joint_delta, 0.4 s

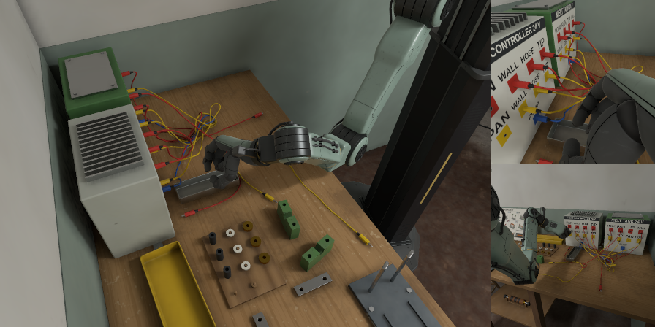R joints -38 29 104 -52 -108 100, 654 229 141, 59 13 -80, 21 -98 0, 9, tips 22 36 128, 23 76 130, 8 52 89, -14 48 79. Torso joints 570. Base. Camera 647 813 827, -10 -66 -74, -99 15 -1

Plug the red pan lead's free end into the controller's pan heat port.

R503516460499495524499t501501500i500499500m500500500r500500499 B500500500
